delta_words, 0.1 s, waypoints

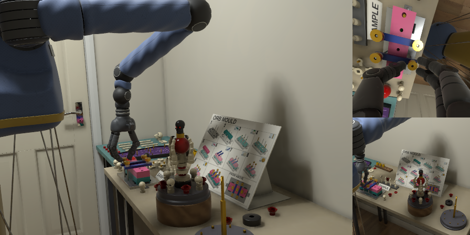R -245 399 1575, -3 100 -2, -84 -4 -54, 26, tips 0 -25 176, 15 24 178, -15 23 178. Base. Camera 505, -1 15 99, 100 5 0

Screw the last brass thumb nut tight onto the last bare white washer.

R left 1 away 2 tipaway 1 ccw 35 open 1t500500500i500500500m500500500 B500500500
